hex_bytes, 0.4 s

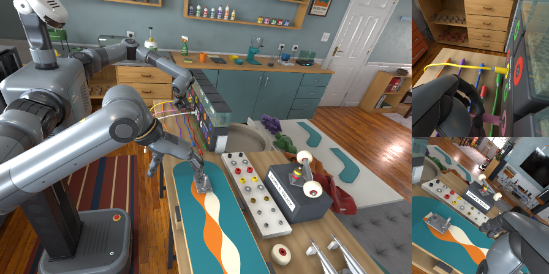R -35 395 407, 0 100 -1, 98 0 21, 96, tips 17 -13 122, 29 106 123, 6 107 125, -18 107 121. L -42 600 1158, 55 82 15, 68 -34 -65, 0, tips 14 -39 107, 24 -53 109, 6 -45 63, -14 -43 56. Base. Camera 1570, 7 56 82, 99 -12 0

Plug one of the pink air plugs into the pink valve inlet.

8008008008008008000008008008008008008008008008008008008008168197EA800800800FFF800800800800800800800800800800800800800800803
